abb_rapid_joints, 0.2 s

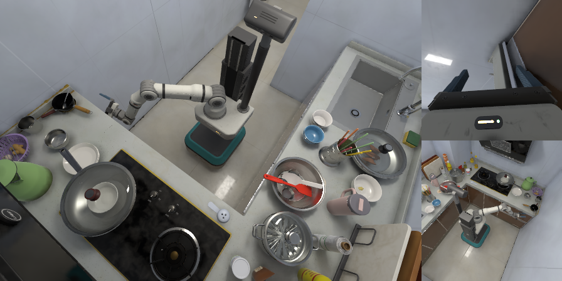R joints 48 73 77 25 -84 -47, 521 -659 740, 23 -90 37, 86 1 -51, 110. Torso joints 304. Base. Camera 692 386 1857, -34 -21 -92, -60 80 3
MoveAbsJ [48.2,72.6,76.8,25.5,-84.0,-47.2], vmax, fine, tool0;
g_MoveTo 109.8;
Set_torso [304.1];
Set_base [0.0,0.0,0.0];

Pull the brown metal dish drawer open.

MoveAbsJ [48.2,71.6,77.2,25.3,-84.2,-46.7], vmax, fine, tool0;
g_MoveTo 110.0;
Set_base [0.3,0.0,0.0];
